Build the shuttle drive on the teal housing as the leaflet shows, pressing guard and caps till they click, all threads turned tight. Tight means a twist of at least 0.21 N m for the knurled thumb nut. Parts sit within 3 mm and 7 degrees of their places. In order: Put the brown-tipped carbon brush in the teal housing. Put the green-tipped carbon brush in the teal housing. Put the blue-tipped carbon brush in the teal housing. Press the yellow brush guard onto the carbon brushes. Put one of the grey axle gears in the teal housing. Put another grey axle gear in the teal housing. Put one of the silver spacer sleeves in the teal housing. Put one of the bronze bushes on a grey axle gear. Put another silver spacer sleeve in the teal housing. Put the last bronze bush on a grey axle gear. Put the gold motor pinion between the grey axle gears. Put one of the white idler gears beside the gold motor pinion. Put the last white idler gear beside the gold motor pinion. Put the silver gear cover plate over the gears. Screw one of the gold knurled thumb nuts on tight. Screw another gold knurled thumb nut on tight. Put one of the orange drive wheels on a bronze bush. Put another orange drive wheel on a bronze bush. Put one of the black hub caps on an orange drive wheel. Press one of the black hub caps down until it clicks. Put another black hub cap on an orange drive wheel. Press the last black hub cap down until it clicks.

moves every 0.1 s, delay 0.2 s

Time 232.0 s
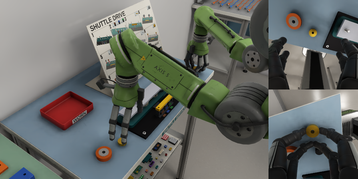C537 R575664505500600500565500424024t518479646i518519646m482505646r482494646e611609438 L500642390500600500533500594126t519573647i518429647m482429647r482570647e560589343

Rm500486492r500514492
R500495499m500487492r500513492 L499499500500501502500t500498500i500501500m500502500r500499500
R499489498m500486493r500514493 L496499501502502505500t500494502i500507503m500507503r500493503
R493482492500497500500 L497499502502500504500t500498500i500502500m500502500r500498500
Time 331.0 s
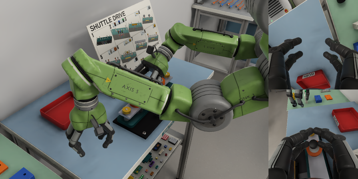C537 R507638427441552439428500569000t518494646i518507646m482517646r482483646e619601446 L475647372500600501411501454052t519534647i518466647m482466647r482534647e550602365

hold
R500500500
R498501500
R499503500
R500505500i500496498
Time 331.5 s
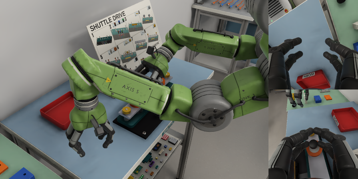C537 R507638427440552439429500570000t518494646i518507646m482517646r482483646e619601446 L475647372500600501411501454052t519534647i518466647m482466647r482534647e550602365

R502508500
R502509500
R501509500i500497499
R501506500
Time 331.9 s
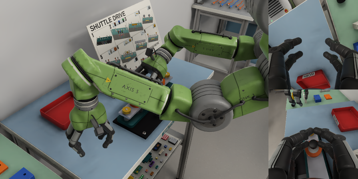C537 R506640427440552439428500570000t518494646i518507646m482517646r482483646e618602446 L475647372500600501411501454052t519534647i518466647m482466647r482534647e550602365

hold
Re499505501
hold
Ri500496498
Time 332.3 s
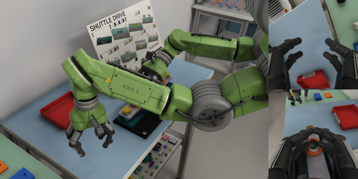C537 R506643427440552439428500570000t518494646i518507646m482517646r482483646e618603447 L475647372500600501411501454052t519534647i518466647m482466647r482534647e550602365

hold
Rt500498500i500501499m500498499r500502500
Rt500489500i500509500m500502500r500498500
Rt500484501i500514501m500505501r500495501
Ri500513501m500505500r500495500
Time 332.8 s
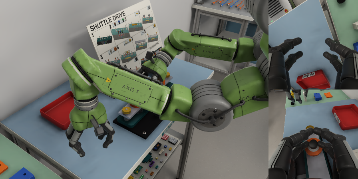C537 R506643427440552439428500570000t518494646i518508646m482517646r482483646e618603447 L475647372500600501411501454052t519534647i518466647m482466647r482534647e550602365

Rt500493500m500504500
hold
hold
R501498500t500503500i500497500m500497500r500502500
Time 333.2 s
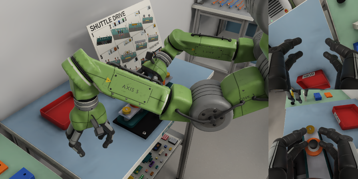C537 R506643427440552439428500570027t518478647i518521647m482522646r482478646e618603446 L475647372500600501411501454052t519534647i518466647m482466647r482534647e550602365

R501494500t500505500i500495500m500495500r500504500
R501490500
R501488500t500505500i500495500m500495500r500504500
R501489500501500499500t500505500i500495500m500495500r500504500
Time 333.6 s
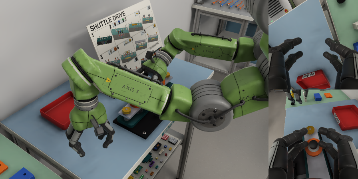C537 R506642427440552439428500570022t518481646i518519647m482520647r482480646e618603446 L475647372500600501411501454052t519534647i518466647m482466647r482534647e550602365

R501493499t500505500i500495500m500495500r500504500
R501497499503500497500t500505500i500495500m500495500r500504500
R500500499505500495500t500505500i500495500m500495500r500504500
R500499499508500492500t500505500i500495500m500495500r500504500
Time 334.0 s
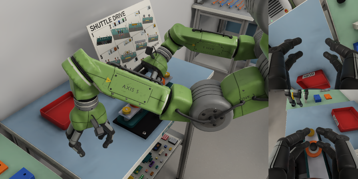C537 R506638426441553439429500570010t518487646i518513647m482514647r482484646e618602446 L475647372500600501411501454052t519534647i518466647m482466647r482534647e550602365

R499500498510499490500t500505500i500495500m500495500r500504500
R499500498512500487500t500505500i500495500m500495500r500504500
R498500497514500485500i500496500m500495500r500504500
R498500497516500484500r500504501
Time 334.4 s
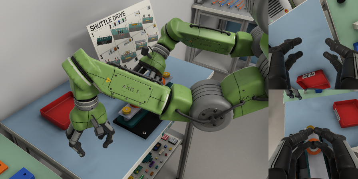C537 R506639426448567446428500570000t518493647i518508647m482508647r482489646e615599447 L475647372500600501411501454052t519534647i518466647m482466647r482534647e550602365

R499501496517500483500r500505500e470488496
R499502496518500482500t500503499i500495498m500496498r500502499
R499503497518500482500t500506497i500492496m500492496r500504497
R499503497517500483500t500505498
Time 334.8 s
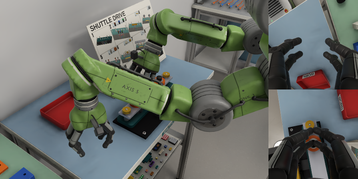C537 R505639425465587464429500570000t518494647i518507648m482508648r482493647e605594446 L475647372500600501411501454052t519534647i518466647m482466647r482534647e550602365

R500503496515500485500i500492497m500492497
R499501497514500486500
R499500498512500488500
R499500498509500491500i500493497
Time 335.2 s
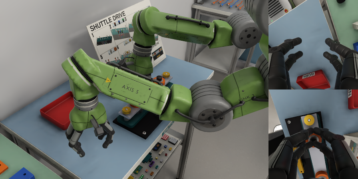C537 R504641425487598486429500570000t518495647i518507647m482505646r482493646e591587442 L475647372500600501411501454052t519534647i518466647m482466647r482534647e550603365

R500500498506500494500
R501500499504500496500t500504498m500495498
R502501500
R502504501i500494497
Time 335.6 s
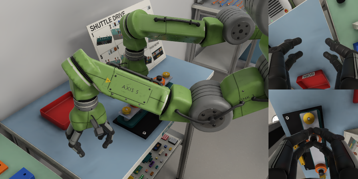C537 R504642424499600499429500570000t518495647i518507647m482505647r482492646e581582438 L475647372500600501411501454052t519534647i518466647m482466647r482534647e550603365

R501506501
R501507500t500504498r500504499
R502509500t500503498r500504499
R502510500m500497499
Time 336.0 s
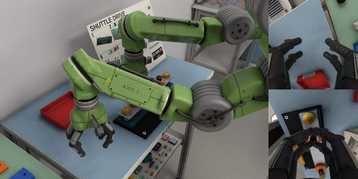C537 R504642424499600500429500570000t518495647i518507647m482504646r482492646e580581437 L475647372500600501411501454052t519534647i518466647m482466647r482534647e550602365

hold
Ri500495498r500504499
R502505500t500498499i500501499m500502500r500499500
R502500500t500488500i500511500m500512501r500491501
R502498500t500482500i500517500m500519501r500485501
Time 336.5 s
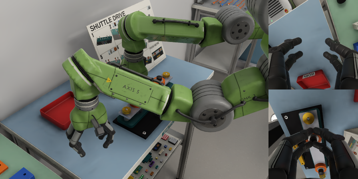C537 R504643424500600501429499570000t518494647i518506647m482504645r482492645e580581437 L475647372500600501411501454052t519534647i518466647m482466647r482534647e550602365

R502496500i500516501m500519502r500484502
R502496500t500493500i500509500r500491501
Rm500504500
hold
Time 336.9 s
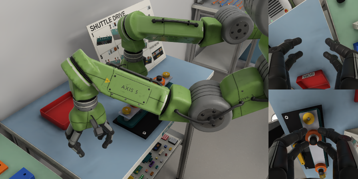C537 R504642424500600500429500570027t518478646i518520647m482520646r482480646e580581437 L475647372501600501411501454052t519534647i518466647m482466647r482534647e550603365

Rm500499500r500501500
R501501501t500501500
R501502501i500499500
R502504500m500499500
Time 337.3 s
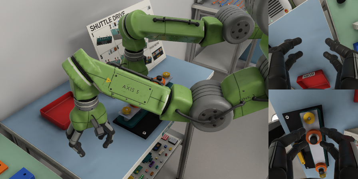C537 R504642424500600500429500570032t518476647i518524647m482524646r482477647e580581437 L475647372500600501411501454052t519534647i518466647m482466647r482534647e550602365

R502506500
R502508500
R501508500t500502500i500497500m500497500r500503500
R501506500t500508500i500495500m500495500r500505500
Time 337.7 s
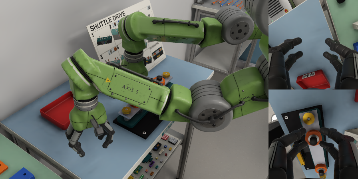C537 R504644424500600500429500570030t518477646i518523647m482523647r482477647e580582437 L475647372500600501411501454052t519534647i518466647m482466647r482534647e550602365

Rt500505500i500495500m500495500r500505500
Rt500505500i500495500m500495500r500505500
Rt500504500i500495500m500495500r500505500
Rt500501499i500498499m500498499r500502499
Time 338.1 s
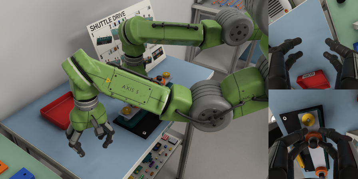C537 R504646424500600500429500570020t518483647i518519647m482519647r482481647e580583437 L475647372500600501411501454052t519534647i518466647m482466647r482534647e550602365

Rt500503498i500494497m500493497r500507497
Rt500506497i500489495m500487494r500513494
Rt500509496i500487494m500484493r500517493
Rt500507498m500484494
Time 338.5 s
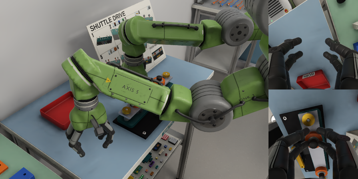C537 R504646424500600500429500570013t518486645i518514645m482517646r482483647e580583437 L475647372500600501411501454052t519534647i518466647m482466647r482534647e550602365

Rt500503499i500496498r500516494
Rt500499501i500501501m500489496r500512496
Rt500494502i500508504m500497499r500504499
hold
Rt501500500i500501500m500491497r500510497
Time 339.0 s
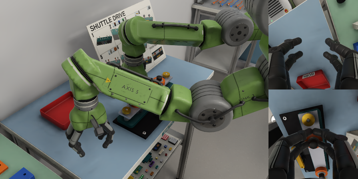C537 R504646424500600499429500570000t518491644i518506642m482516646r482484646e580583437 L475647372500600501411501454052t519534647i518466647m482466647r482534647e550602365

Rt500507498i500491496m500484494r500516494
Rt500507497r500516493
hold
Rt500499500i500500501m500489496r500512496
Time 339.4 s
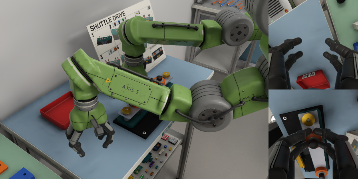C537 R504646424500600499429500570000t518492644i518506642m482516646r482484646e580583437 L475647372500600501411501454052t519534647i518466647m482466647r482534647e550602365

Rt500494502i500508503m500497499r500504499
hold
Rt500500501i500501500m500491497r500510496
Rt500507498i500491496m500484494r500516494
Rt500507497r500516493
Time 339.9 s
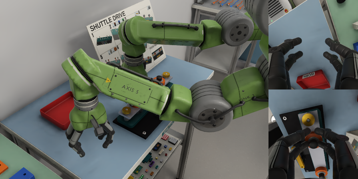C537 R504646424500600499429500570008t518487645i518511645m482517646r482483647e580583437 L475647372500600501411501454052t519534647i518466647m482466647r482534647e550602365

hold
Rt500499500i500500501m500489496r500512496
Rt500494502i500508503m500497499r500504499
hold
Rt500499500i500501500m500491496r500510496
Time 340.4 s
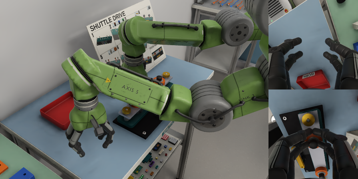C537 R504646424500600499429500570000t518491644i518506643m482516646r482484646e580583437 L475647372500600501411501454052t519534647i518466647m482466647r482534647e550602365

Rt500507497i500491496m500484493r500516493
Rr500516493
Rr500516494
Rt500499500i500500501m500489496r500512496
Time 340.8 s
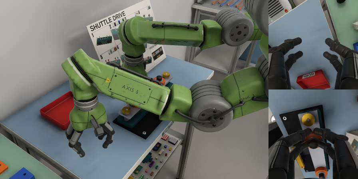C537 R504646424500600499429500570000t518492643i518506642m482516646r482484646e580583437 L475647372500600501411501454052t519534647i518466647m482466647r482534647e550602365

Rt500494502i500508503m500497499r500504499
hold
Rt500500501i500501500m500491497r500510497
Rt500507498i500491496m500484494r500516494
hold
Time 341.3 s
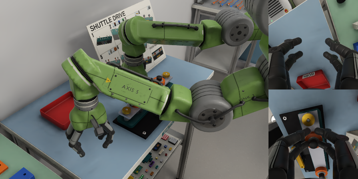C537 R504646424500600499429500570008t518487645i518511645m482517646r482483646e580583437 L475647372500600501411501454052t519534647i518466647m482466647r482534647e550602365

hold
Rt500499500i500500501m500489496r500512495
Rt500494502i500508503m500497499r500504499
hold
Rt500499500i500501500m500491497r500510497
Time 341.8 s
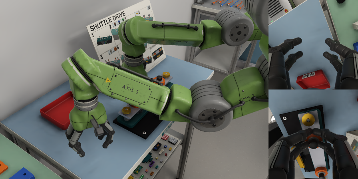C537 R504646424500600499429500570000t518492644i518505642m482516646r482484646e580583437 L475647372500600501411501454052t519534647i518466647m482466647r482534647e550602365

Rt500507497i500491496m500484494r500516493
Rr500516493
hold
Rt500499500i500500501m500489496r500512496
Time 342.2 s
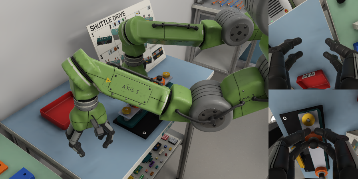C537 R504646424500600500429500570002t518490644i518508643m482516646r482484646e580583437 L475647372500600501411501454052t519534647i518466647m482466647r482534647e550602365

Rt500494502i500508503m500497499r500504499
hold
Rt500500501i500501500m500491497r500510497
Rt500507498i500491496m500484494r500516494
R502497500t500507497r500516493
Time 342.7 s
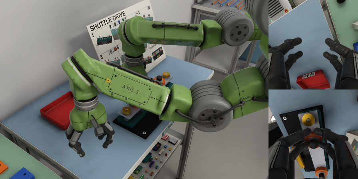C537 R504646424500600500429500570007t518488645i518510644m482517646r482483647e580583437 L475647372500600501411501454052t519534647i518466647m482466647r482534647e550602365

R502495500
R501494500t500499500i500500501m500488495r500512495
R501492501t500494502i500508503m500496498r500503498
R501490501r500504499
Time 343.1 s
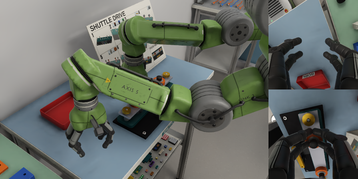C537 R504646424500600499429500570000t518492643i518505642m482516646r482484646e580583437 L475647372500600501411501454052t519534647i518466647m482466647r482534647e550603365

R502491500t500500501i500501500m500490496r500510496
R503496500t500504499i500495498m500490497r500512496
Ri500495498m500494498r500507497
Rt500502500i500498500m500497500r500503500
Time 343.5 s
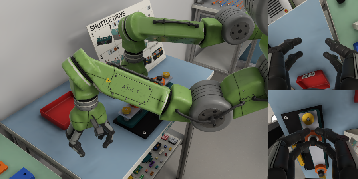C537 R504643424499600499429500570008t518487645i518511644m482512644r482487645e580582437 L475647372500600501411501454052t519534647i518466647m482466647r482534647e550602365

Rt500502500i500498500m500497500r500502500
Rt500496503i500506504m500505504r500494504
Rm500506503r500494503
Rm500507503
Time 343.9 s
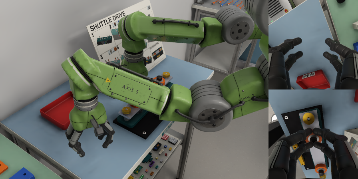C537 R504643424500600500429500570000t518491644i518507643m482507644r482493643e580581437 L475647372500600501411501454052t519534647i518466647m482466647r482534647e550602365

R503501501m500507502r500495502
Rm500507503
Ri500501500m500507503
R502502501m500507503r500501500
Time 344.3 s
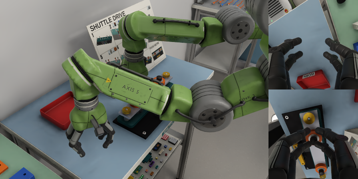C537 R504642424500600500429500570009t518487647i518512647m482510645r482488646e580581437 L475647372500600501411501454052t519534647i518466647m482466647r482534647e550602365

Rm500508503r500501500
R503499502t500506500i500495500m500499502r500505500
R506495505m500498502r500505500
R511493510t500506500i500494500m500496501r500505500
R515494514t500504500i500494500m500494500r500506500
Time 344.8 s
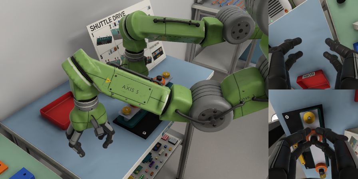C537 R504642424500600500429500570005t518490647i518511647m482511647r482489647e581581437 L475647372500600501411501454052t519534647i518466647m482466647r482534647e550602365

R517497514t500504498i500495498m500494497r500505498
R514499512t500508496i500489495m500489495r500510495
R510500508t500506498i500493497m500494497r500506497
Rm500494498
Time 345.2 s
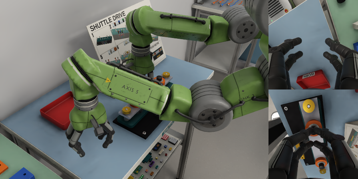C537 R510640430499600499429500570000t518494647i518507647m482506647r482494647e586582440 L475647372500600501411501454052t519534647i518466647m482466647r482534647e550602365

hold
Rt500504498i500494497m500494498r500505498
R501500500i500495498m500495498
Rt500503498
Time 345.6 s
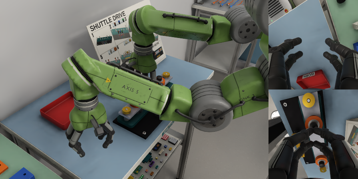C537 R511641431500600500429500570000t518495647i518507647m482506647r482494646e588582440 L475647372500600501411501454052t519534647i518466647m482466647r482534647e550602365

hold
Ri500494497
R500502500r500504498
R498505499
R499506499i500495498
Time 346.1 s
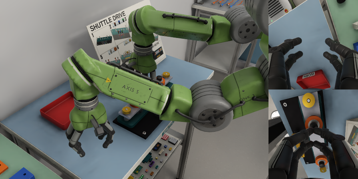C537 R511641431500600500429500570000t518495647i518507647m482506647r482494646e588582440 L475647372500600501411501454052t519534647i518466647m482466647r482534647e550602365

R500505500
R502506500t500506497i500492496m500492496r500508496
R502508500t500510495i500486493m500486493r500514493
R502510501t500512494i500483492m500483491r500517492
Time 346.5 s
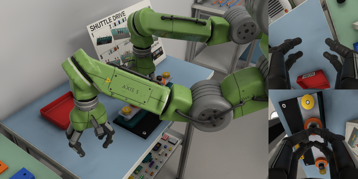C537 R510642431499600499429500570000t518494647i518507646m482506647r482493646e587583440 L475647372500600501411501454052t519534647i518466647m482466647r482534647e550602365

R501511501
R501512501
Rt501512495i500483492
hold
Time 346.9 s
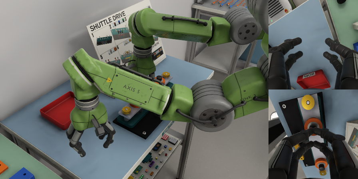C537 R510642431498600499428500570000t518495646i518506646m482505646r482495646e587583440 L476646372500600501411500454052t519534647i518466647m482466647r482534647e550602365

R501511501i500484493m500484492
R502506501t501504498i500492496m500493496r500507496
R502501501t501491500i500507499m500507499r500493499
R501499501t501483501i500515501m500516501r500484501
R501497501t500483501i500515501m500516501r500484501
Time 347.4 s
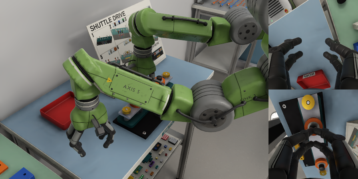C537 R510642431499600499429500570000t518495645i518506645m482506646r482494646e587583440 L476647372500600501411501454052t519534647i518466647m482466647r482534647e550603365

R502496500t500489501i500512502
Rt500496500i500505501
hold
R502500500
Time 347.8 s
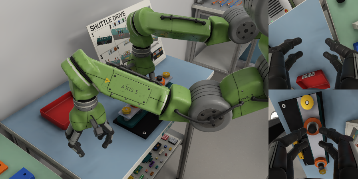C537 R510642431500600499429500570028t519478646i518522646m482521647r482479646e587582440 L475647372500600501411501454052t519534647i518466647m482466647r482534647e550603365

R501501500
R501502501
R501505501
R502507500
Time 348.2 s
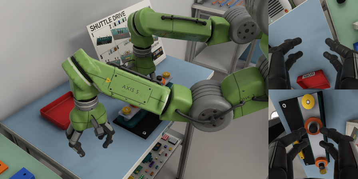C537 R510642431500600500429500570029t519477646i518522647m482523647r482478646e587582440 L475647372500600501411501454052t519534647i518466647m482466647r482534647e550602365

R502508500
R501507500
R501505500
hold
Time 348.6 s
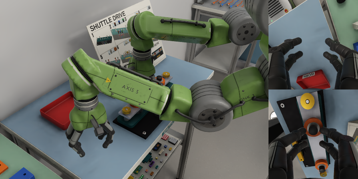C537 R510645431500600500429500570029t519477646i518522647m482523647r482478646e587584440 L475647372500600501411501454052t519534647i518466647m482466647r482534647e550602365

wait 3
Ri500499500m500499500
Rt500505500i500494500m500495500r500505500
Rt500510500
Rt500504500i500494500m500495500
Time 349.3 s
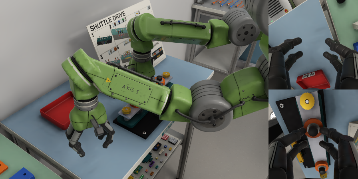C537 R510646431500600500429500570029t519477646i518522647m482522647r482478646e587584440 L475647372500600501411501454052t519534647i518466647m482466647r482534647e550602365

Rt500502500i500495500m500495500r500505500
Rt500499500i500499499m500495500r500505500
Rt500501500i500497499m500499500r500501500
Rt500506498i500491496m500494497r500505497
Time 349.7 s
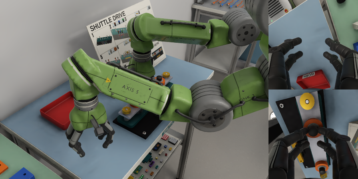C537 R510646431500600500429500570019t519482647i518517648m482516647r482484646e587584440 L475647372500600501411501454052t519534647i518466647m482466647r482534647e550602365

Rt500511496i500484494m500488494r500511495
Rt500512495i500482493m500486494r500513494
hold
R502498501t500512496i500482493
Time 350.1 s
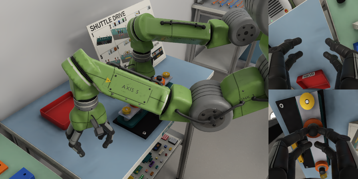C537 R510646431500600500429500570016t519484646i518516646m482507643r482492643e587584440 L475647372500600501411501454052t519534647i518466647m482466647r482534647e550602365

R502496501r500506498
R501495501
R501493500
R502491500
R502490500
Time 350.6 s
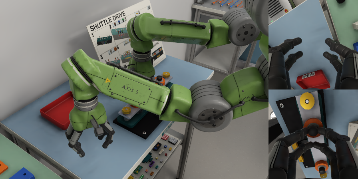C537 R510646431500600500429500570016t519484647i518516647m482505643r482493643e587584440 L475647372500600501411501454052t519534647i518466647m482466647r482534647e550602365

hold
hold
Rt500505498i500488495m500495498r500505498
Rt500495503i500508504m500508504r500494504
